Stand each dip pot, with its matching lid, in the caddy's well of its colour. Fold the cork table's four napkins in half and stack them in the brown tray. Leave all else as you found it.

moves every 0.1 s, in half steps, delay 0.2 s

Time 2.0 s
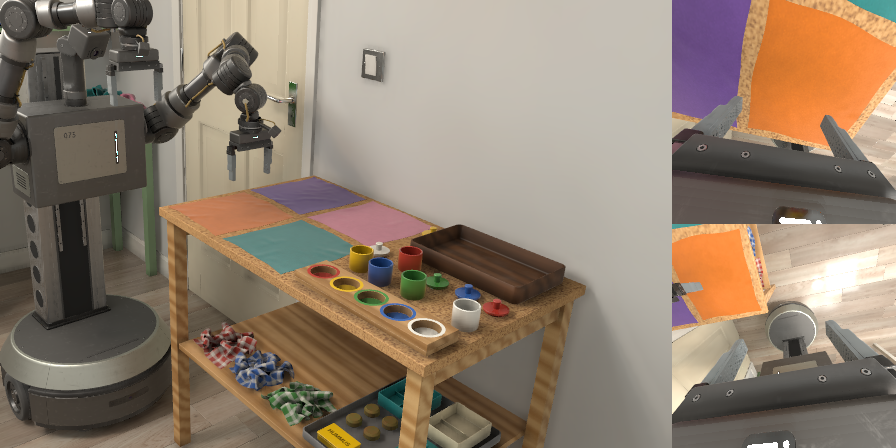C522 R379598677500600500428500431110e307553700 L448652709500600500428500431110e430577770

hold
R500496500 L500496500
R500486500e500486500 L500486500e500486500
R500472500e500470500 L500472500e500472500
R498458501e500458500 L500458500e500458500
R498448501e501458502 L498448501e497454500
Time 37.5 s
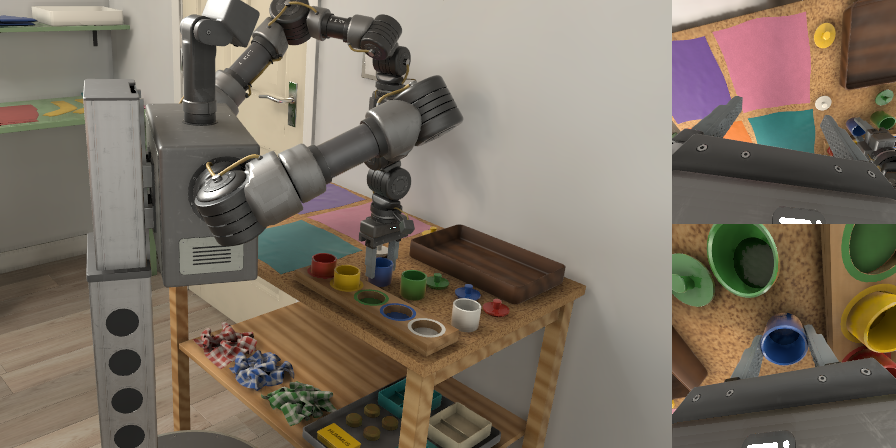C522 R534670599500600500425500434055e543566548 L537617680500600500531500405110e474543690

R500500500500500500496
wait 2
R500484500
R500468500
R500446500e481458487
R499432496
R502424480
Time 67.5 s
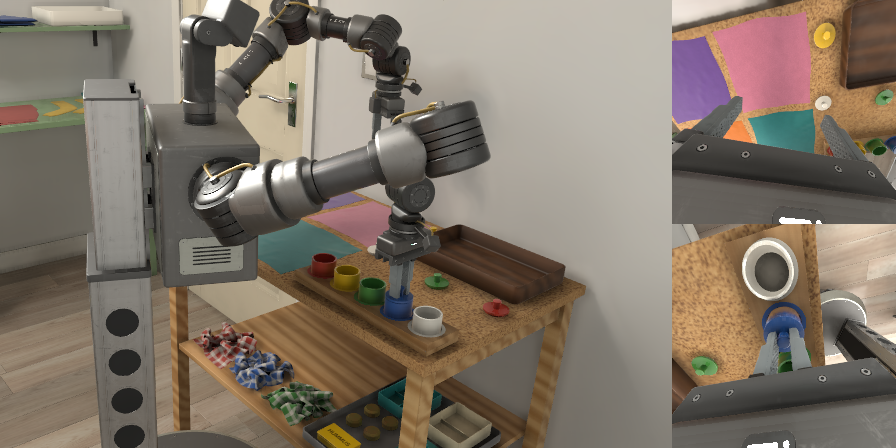C522 R539659552500600500425500434017e544565496 L537617680500600500531500405110e474543690

hold
R500500500500500500517
hold
hold
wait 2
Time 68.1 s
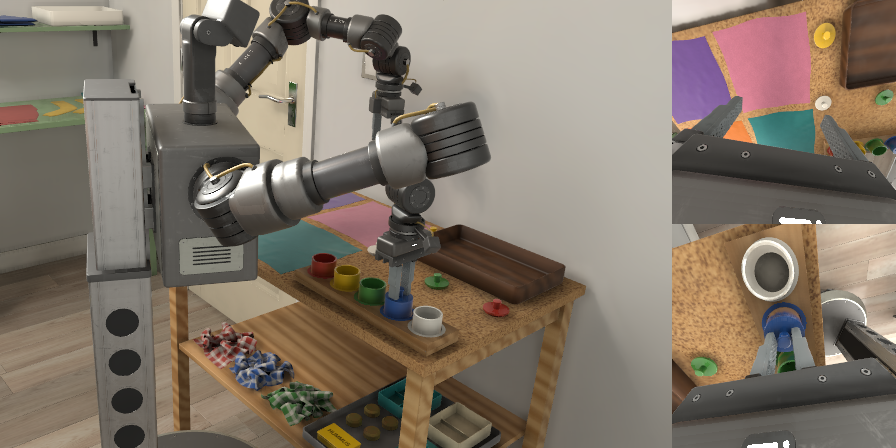C522 R539659552500600500425500434029e545566496 L537617680500600500531500405110e474543690

hold
R500484500 L509510498500500500460
R501470502 L522520495500500500460
R508460516 L536536491500502500460
R518462532e490470526 L549548488500502500460
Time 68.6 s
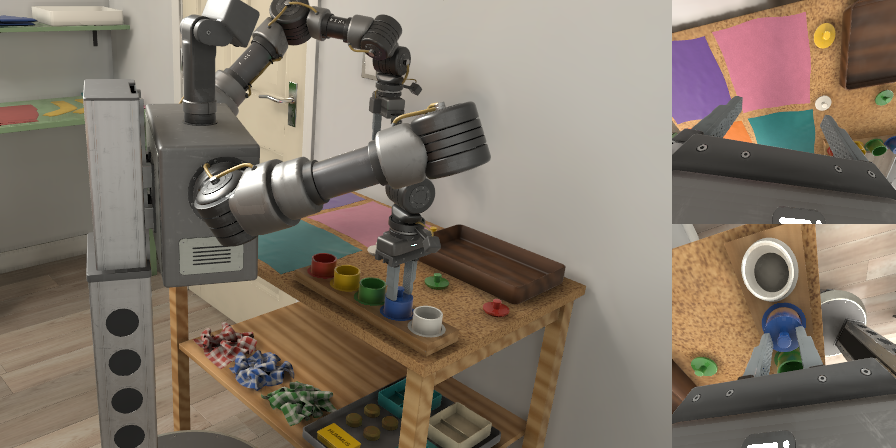C522 R539659552500600500425500434033e544565496 L537618680500600500531500405105e475543690

R533480558e504482554 L558558485500504500460
R545502579e516500578 L561562486500506500471
R553516591e520514593 L562562484499506498500
R554516593 L561562486499506498500
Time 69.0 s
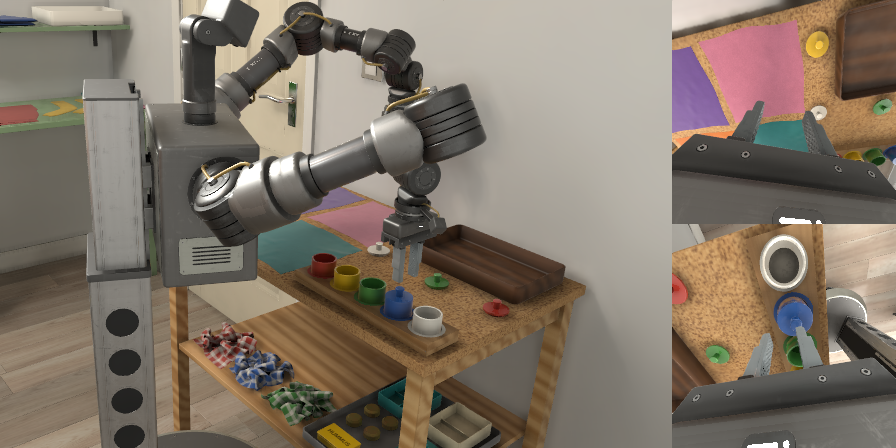C522 R543651558500600500425500434033e543560500 L546627677499600500529500404047e484549686

R553514591 L562562484502506499500
R551514590 L561560483502506499500e559564459
R551516590 L561560483502506499500
R550518588 L558560485499506498500
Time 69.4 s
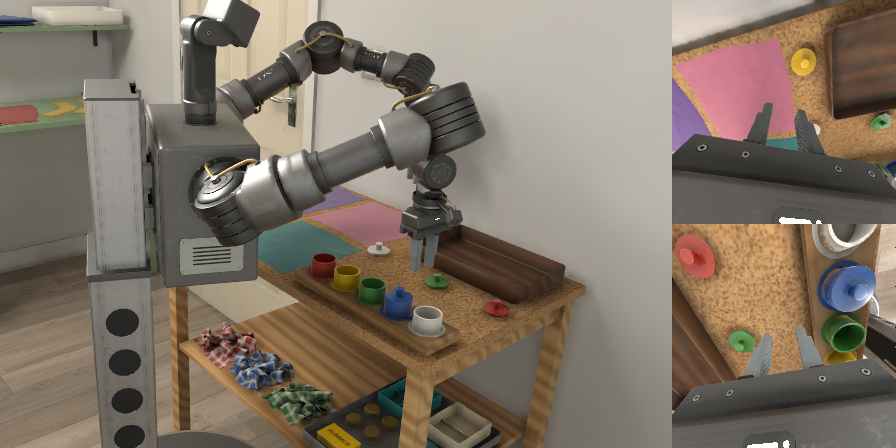C522 R554654577500600500425500434033e546563519 L559640674499600500525500403032e496559679

R542522572 L546558490500506500500
R531528553 L535556492
R517534530 L520556493502502499500
R509538514 L512558495
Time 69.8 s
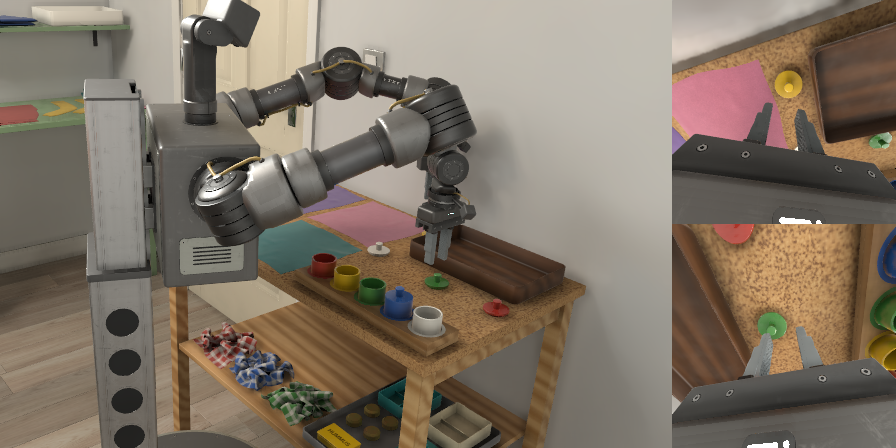C522 R564658594500600500425499434033e547568537 L571652671499600499521500402032e507573669

R504542505 L504558499
R501544502500500500500 L500556500
R500540500 L498548501e504538515
R499530498 L500538500e505536509
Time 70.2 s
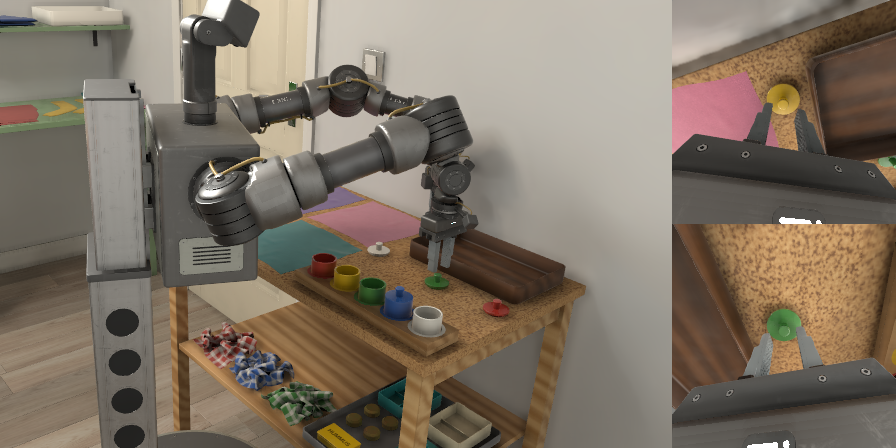C522 R566666598500600500425500434033e548574543 L574664670500600500520500402032e510582667

R499516498 L500520500e504526505
Le501510502
hold
hold
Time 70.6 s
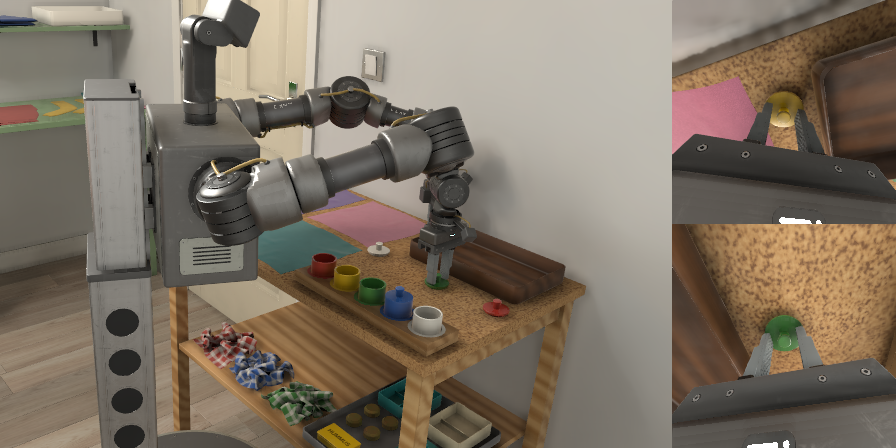C522 R566672598500600500425500434033e549578544 L574672670500600500520500402032e512589669

hold
R500500500500500500497 L500500500500500500497
hold
L500500500
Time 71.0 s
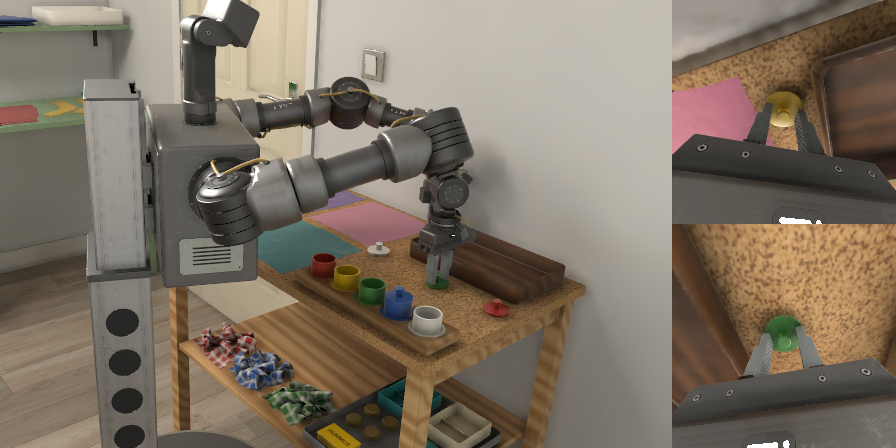C522 R566672598500600500425500434033e549578543 L574672670500600500520500402032e512589669

R500500500500500500497 L500500500500500500497
hold
R500500500500500500497 L500500500500500500497
hold
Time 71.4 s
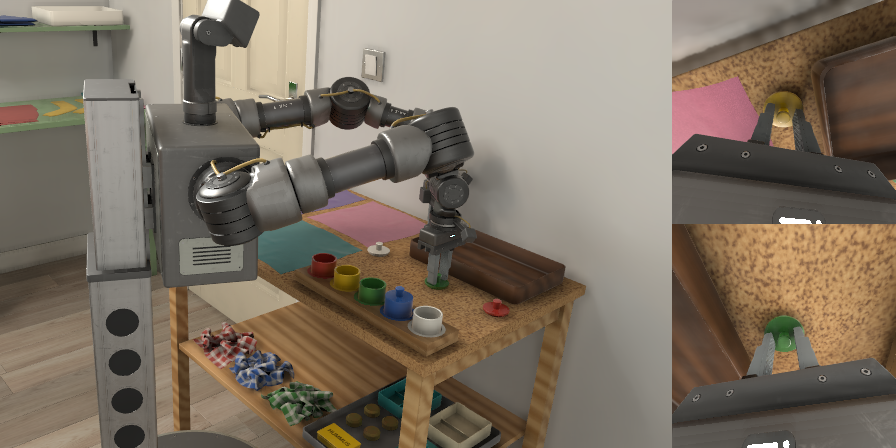C522 R566672598500600500425500434028e549578543 L574672670500600500520500402027e512589669

R498498501500500500497 L500500500500500500497
hold
R500500500500500500497 L500500500500500500497
hold
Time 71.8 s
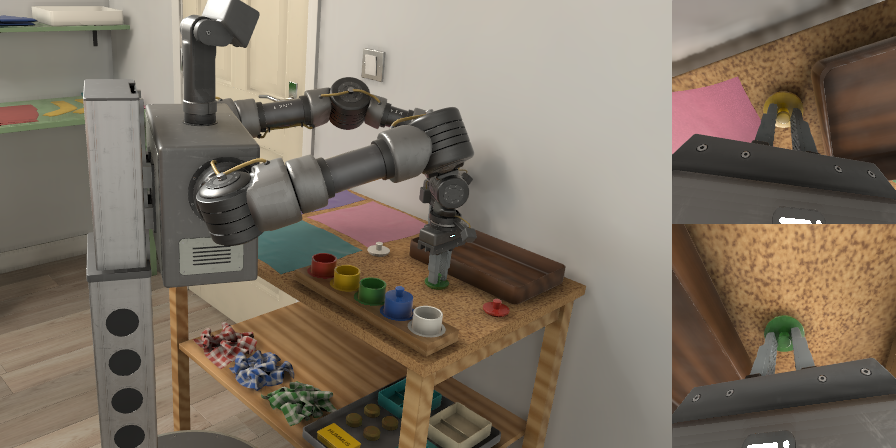C522 R566672598500600500425500434022e549578543 L574672670500600500520500402021e512589668

R500500500500500500497 L499500498500500500497
hold
R500500500500500500497 L500500500500500500497
hold
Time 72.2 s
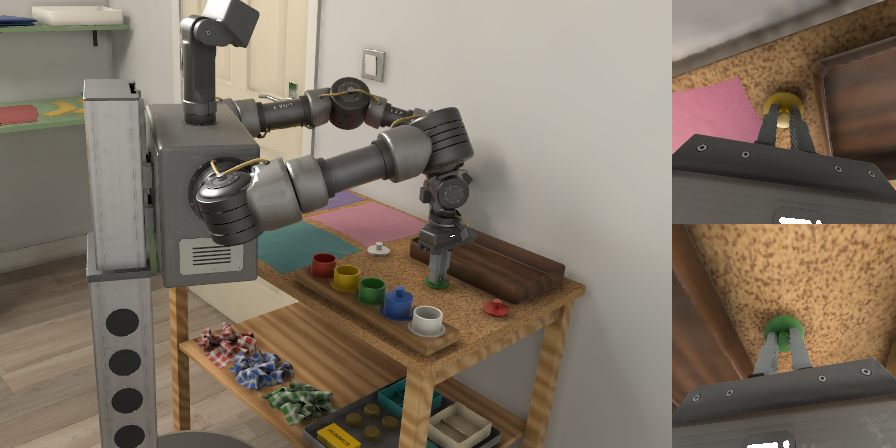C522 R566672598500600500425500434017e549578544 L574672670500600500520500402017e512589668

R500498500500500500497 L500500500500500500497
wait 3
R500486500
R500468500
R500446500
R497432497
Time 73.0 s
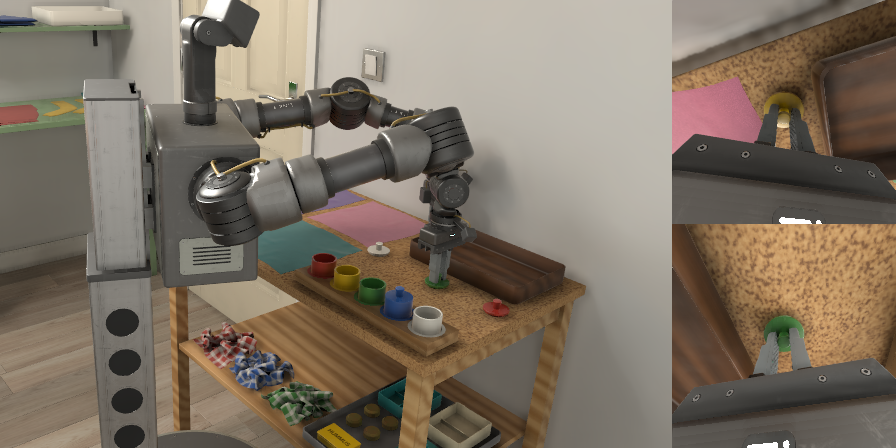C522 R566671598500600500425500434016e549577544 L574672670500600500520500402017e512589668

R487420487
R472420476
R451442460
R433472444e495464434
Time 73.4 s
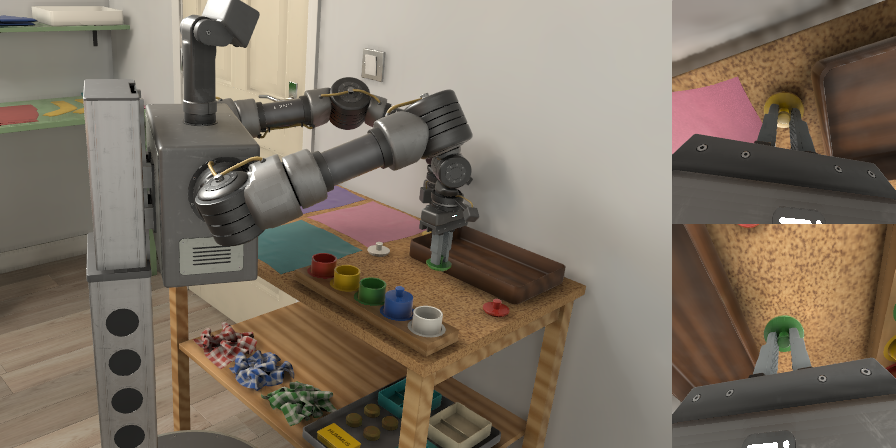C522 R565658597500600500425500434016e546569541 L574672670500600500520500402017e512589668

R424490436
R419496434
R421500433
R422502435
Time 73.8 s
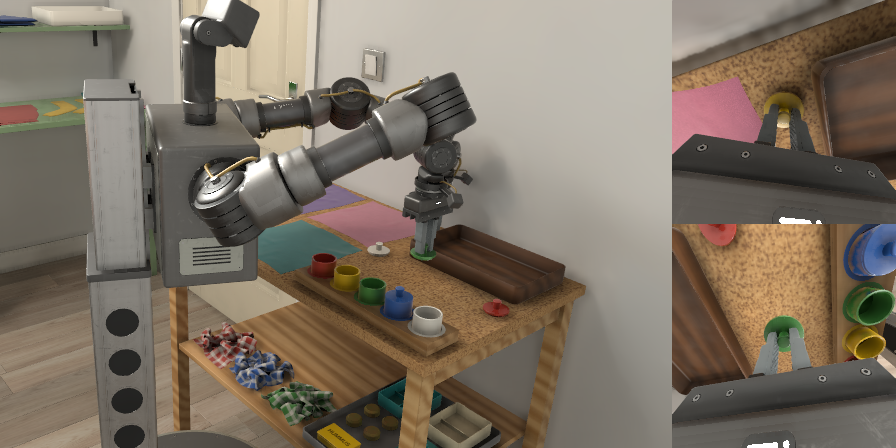C522 R553650587500600500425500434016e545561529 L574672670500600500520500402017e512589668

R422502435
R426502439
R438510450
R454520463e500502484
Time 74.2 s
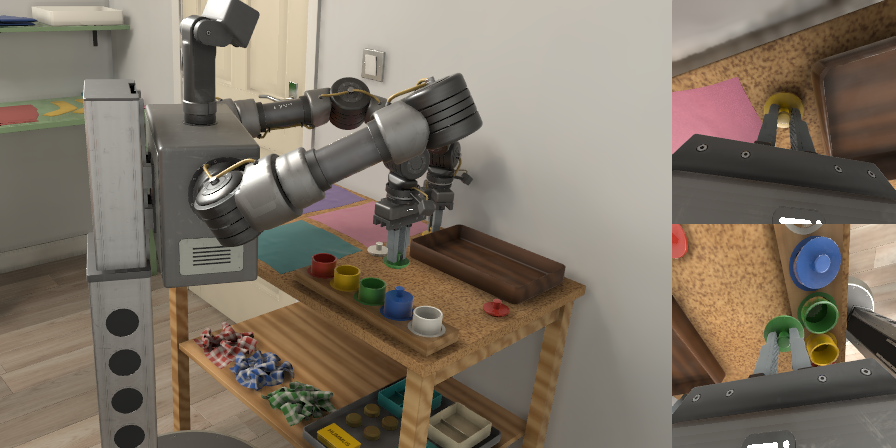C522 R537650574500600500425501434016e544559516 L574672670500600500520500402017e512589668

R473524481
R491522492
R499516498
hold
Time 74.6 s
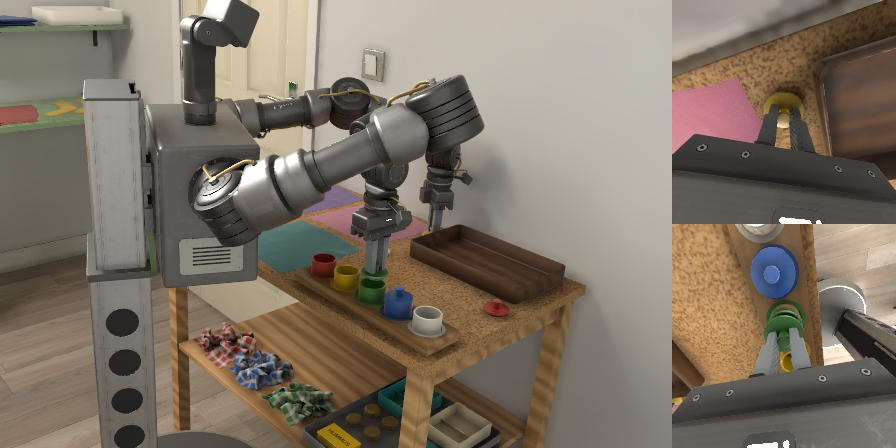C522 R527653566500600500425500434016e544559512 L574672670500600500520500402017e512589668

hold
hold
R498504501
R500508503
R501512502
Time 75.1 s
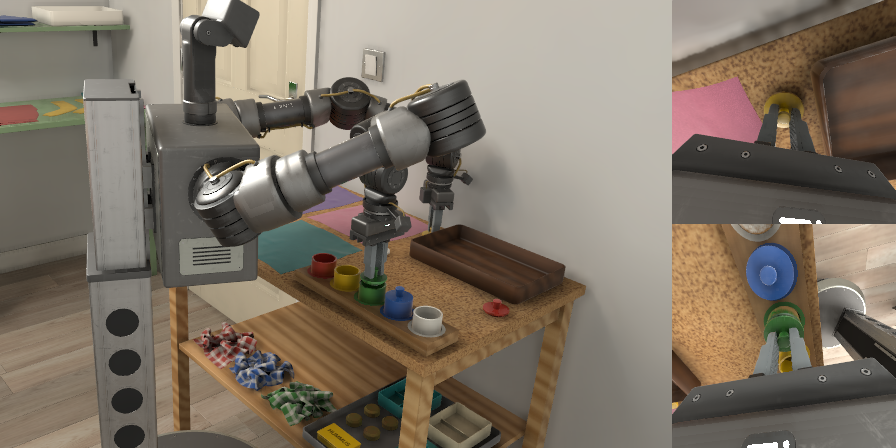C522 R527656566500600500425500434016e545561512 L574672670500600500520500402017e512589668

R500512500
R500512500
R500510500
R500506500
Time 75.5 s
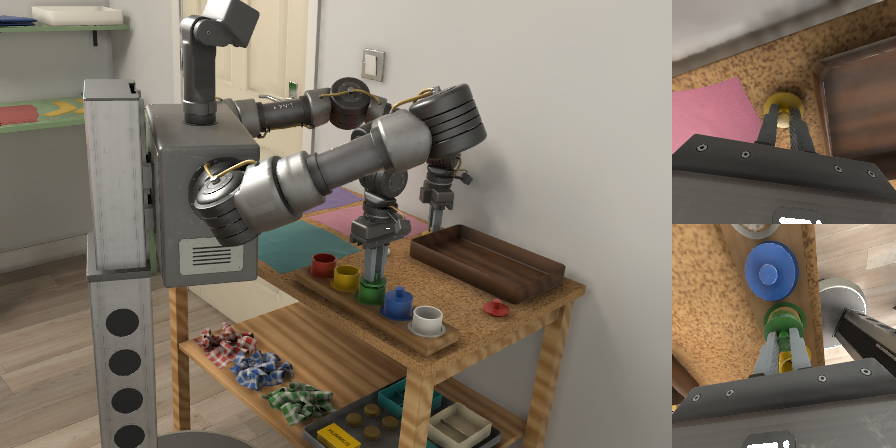C522 R527658566500600500425500434016e546563513 L574672670500600500520500402017e512589668

hold
hold
R500502500500500500517
hold
hold
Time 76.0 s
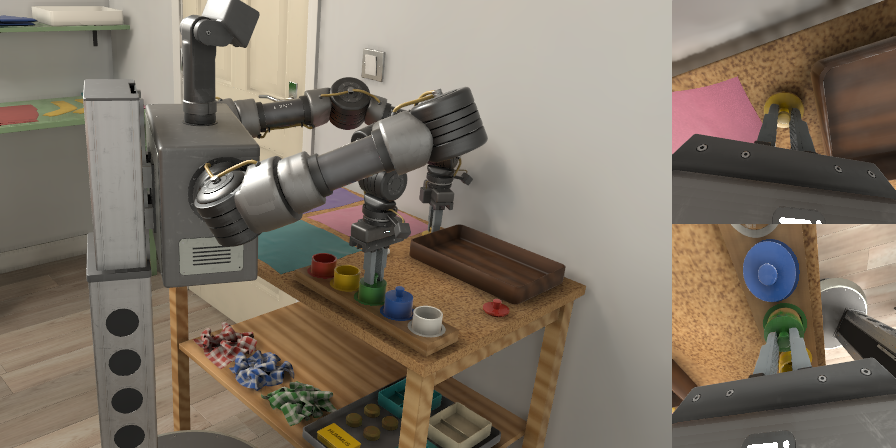C522 R527659566500600500425500434016e547564514 L574672670500600500520500402017e512589668

R500500500
hold
hold
hold
hold
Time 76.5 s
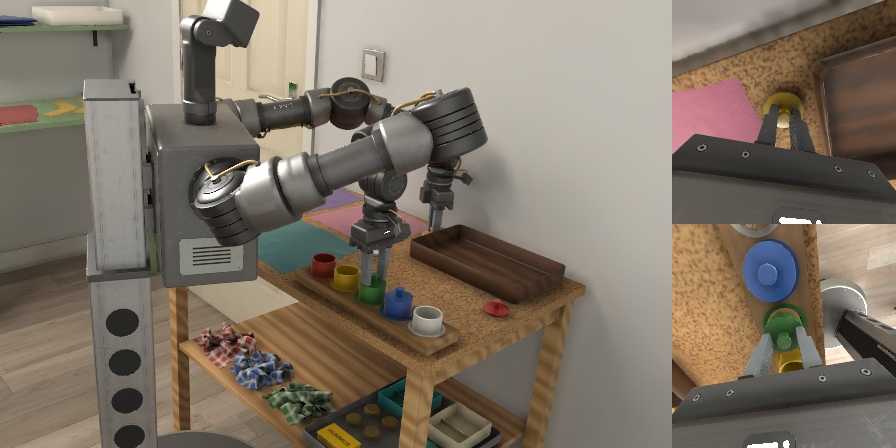C522 R527659566500600500425500434033e547564514 L574672670500600500520500402017e512589668

R500494500 L500484500
R498486501 L500464500
R498476501 L500440500
R502468499 L496424495500502500500
R513466500 L486416480500506500500
R527472501502498499500 L474422462500512500500
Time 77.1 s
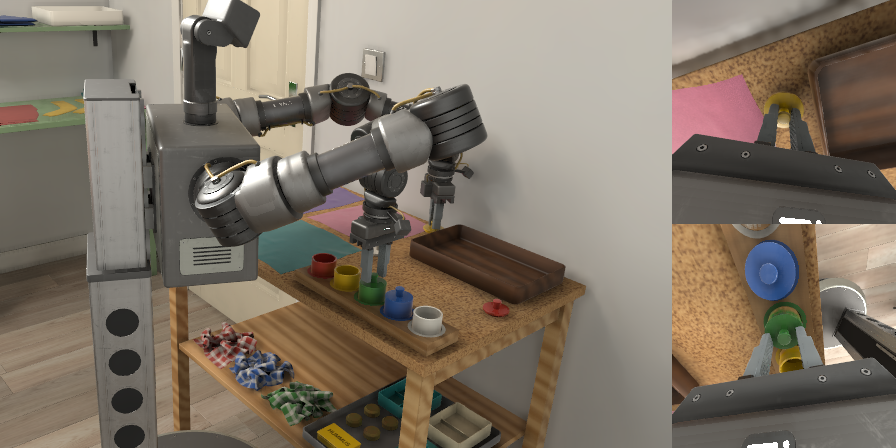C522 R527657566500600500425500434033e546562513 L574666670500600500520500402017e511585668

R544484503 L459448438500520500500e471436524
R559498503500500500500 L446476420500526500500e472448529
R567506502 L441494411498528501500
R568508503e504510499 L440498409498528501500
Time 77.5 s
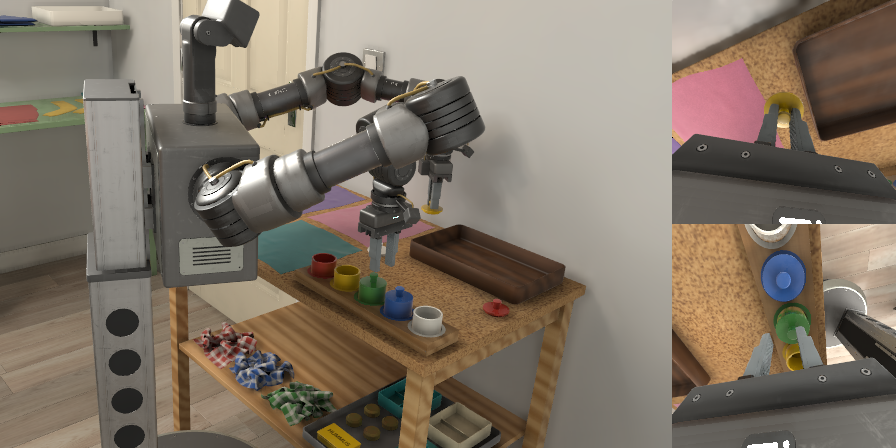C522 R532651566500600501426501433033e544560509 L569651663500600500512500401017e507573670

R566508505 L441500411498526501500
R566506505 L440500409500526500500
R566506505 L440500409500528500500
R568508503 L442500408498528501500
